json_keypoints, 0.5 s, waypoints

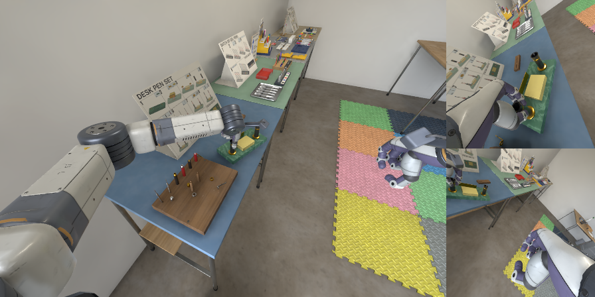R 470 -300 1012, 0 1 -100, 100 1 0, 11, tips 18 28 107, 18 66 108, 6 43 74, -10 40 66, -21 39 59. L 675 86 852, 0 0 -100, -99 -15 0, 11, tips 17 -37 123, 23 -60 124, 6 -66 125, -10 -41 57, -22 -41 51. Head 12 44. Camera 131 17 1353, 71 15 -69, 21 -98 0
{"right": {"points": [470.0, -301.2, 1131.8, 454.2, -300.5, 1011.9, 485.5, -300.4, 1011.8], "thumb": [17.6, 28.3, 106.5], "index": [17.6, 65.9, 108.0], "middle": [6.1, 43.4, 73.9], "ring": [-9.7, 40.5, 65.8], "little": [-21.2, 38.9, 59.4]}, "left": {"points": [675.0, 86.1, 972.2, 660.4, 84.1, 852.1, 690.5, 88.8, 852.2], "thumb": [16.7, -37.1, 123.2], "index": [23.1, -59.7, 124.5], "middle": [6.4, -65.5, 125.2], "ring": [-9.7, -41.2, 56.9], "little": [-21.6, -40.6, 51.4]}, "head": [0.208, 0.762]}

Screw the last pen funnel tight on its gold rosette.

{"right": {"points": [469.6, -301.1, 1131.7, 453.5, -300.6, 1011.8, 485.3, -300.3, 1011.7], "thumb": [17.7, 28.3, 106.6], "index": [17.5, 66.0, 108.0], "middle": [6.3, 43.8, 73.2], "ring": [-9.7, 40.5, 65.6], "little": [-20.7, 39.1, 58.9]}, "left": {"points": [674.9, 87.5, 972.2, 665.6, 91.3, 852.2, 684.5, 84.7, 852.2], "thumb": [16.7, -64.1, 110.2], "index": [21.0, -46.9, 119.3], "middle": [5.4, -48.6, 118.2], "ring": [-10.6, -42.8, 55.4], "little": [-21.6, -41.7, 50.7]}, "head": [0.210, 0.762]}
